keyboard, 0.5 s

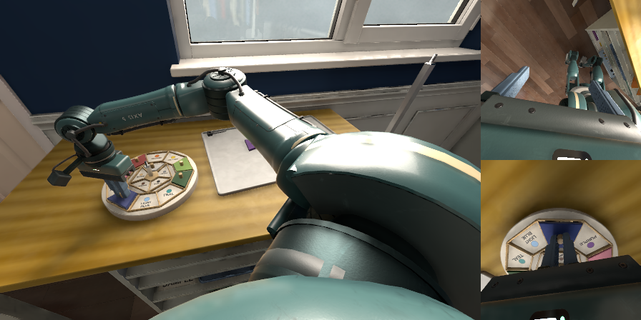R -323 393 330, 0 100 0, -98 0 17, 9. L -386 22 -179, 0 100 0, 61 0 79, 110. Base. Head -52 40. Camera 446, 0 64 77, 100 0 0

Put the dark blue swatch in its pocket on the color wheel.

R> f6 x9
